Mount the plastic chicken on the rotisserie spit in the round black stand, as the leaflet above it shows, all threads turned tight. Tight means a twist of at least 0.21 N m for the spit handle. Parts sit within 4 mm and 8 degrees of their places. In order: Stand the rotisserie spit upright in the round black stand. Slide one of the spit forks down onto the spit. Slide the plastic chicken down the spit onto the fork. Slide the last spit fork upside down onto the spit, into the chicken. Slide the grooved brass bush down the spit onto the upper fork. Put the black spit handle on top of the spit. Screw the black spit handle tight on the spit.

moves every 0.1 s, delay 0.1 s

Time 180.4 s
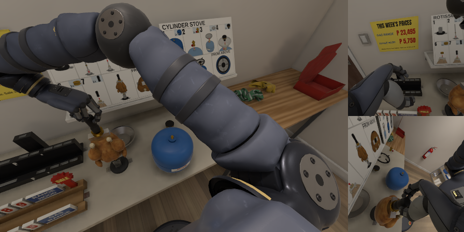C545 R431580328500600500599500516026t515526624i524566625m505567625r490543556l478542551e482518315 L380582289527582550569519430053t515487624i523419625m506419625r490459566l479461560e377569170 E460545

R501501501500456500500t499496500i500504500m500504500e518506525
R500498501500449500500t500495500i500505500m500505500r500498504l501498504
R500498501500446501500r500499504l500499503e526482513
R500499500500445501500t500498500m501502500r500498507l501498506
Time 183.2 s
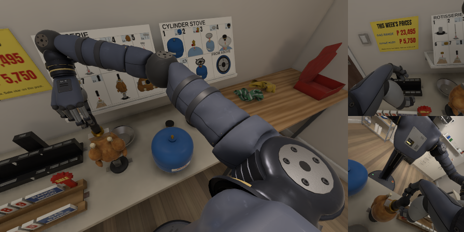C545 R431580327500600499545499411027t515527624i523569625m506568625r490540566l479539559e492540335 L380581289527582550569519430053t515487624i523419625m506419625r490459566l479461560e377569170 E460545

R501500499501472500500t501517495i499493498m500493497e481458471
R501499500501472500500t500513497i500494499m500495499r500500497e480461466
R501498500501480500500t499508498i500496500m500497500r500500497l501501498e485475474
R501499500501491500500t499505499i500497500m500499500l500500498
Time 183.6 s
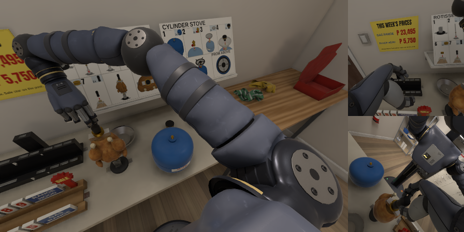C545 R431580327500600500575500433023t516529624i524568625m506566624r490540562l479539556e484525323 L380582289527582550569519430053t515487624i523419625m506419625r490459566l479461560e378569170 E460545

Rt499503499i499498500r500500497l500500498
Rr500501497l500501498
Rt500516495i499492498m500494498r500501499l500501499
Rt502531488i498485495m500487495r500502499
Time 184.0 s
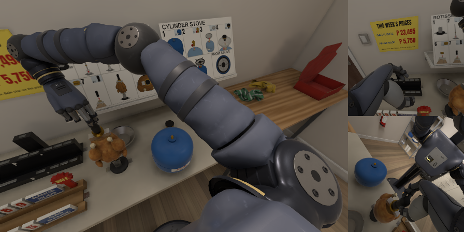C545 R431580327500600500576500435024t516528623i523567625m506566624r490541559l479540553e484525322 L380582289527582550569519430053t515487624i523419625m506419625r490459566l479461560e377569170 E460545

Rt504540480i498479492m500482492l500501499
Rr500501498
R501499500500511500500t504540480i497478492m499480491
R501499500500527500500r500501498l500500499e517509521
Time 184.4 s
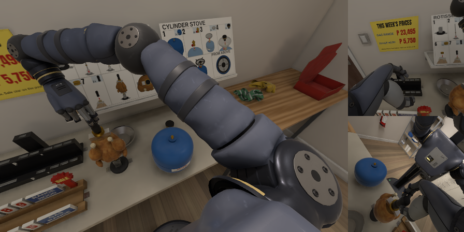C545 R431580327500600500572500430021t516531623i524566625m507566624r490542557l478541552e485525323 L380582289527582550569519430053t515487624i523419625m506419625r490459566l479461560e377569170 E460545

R500499500500541500500e530516534
R500500500500550500500e541517539
R501500500500555500500e549515539
R501500500500556500500e554517536
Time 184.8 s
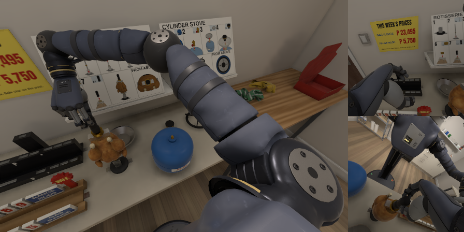C545 R431580327501600501511500401021t515530623i523566625m506565624r490543556l478541551e500532338 L380582289527582550569519430053t515487624i523419625m506419625r490459566l479461560e377569170 E460545

R500499500500556501500
R499499500500555501500
R500499500500555501500
R500499500500556501500
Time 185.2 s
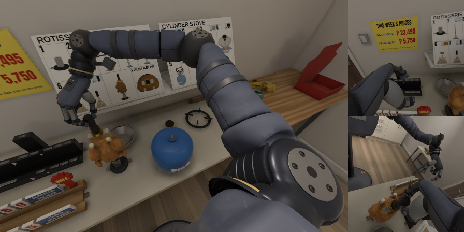C545 R431580327501600500434501425021t515530623i523566625m506565624r490543556l478541551e522531346 L380581289527582550569519430053t515487624i523419625m506419625r490459566l479461560e377569170 E460545

R500499499500552501500e532464493
R499499499499546501500
R499499500499543500500e506449475
R499499499500542500500
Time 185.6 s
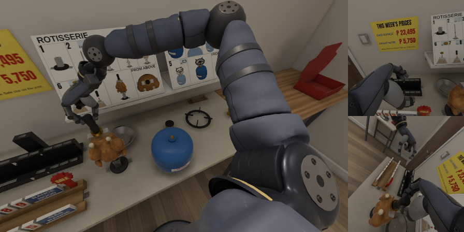C545 R431580327500600500401500486021t515530623i523566625m506565624r490543556l478541551e531513341 L379581289527582550569519430053t515487624i523419625m506419625r490459566l479461560e377569170 E460545

R499499499500541500500
R499499499500540500500e475444443
R499500500500540500500
R500499501500541500500
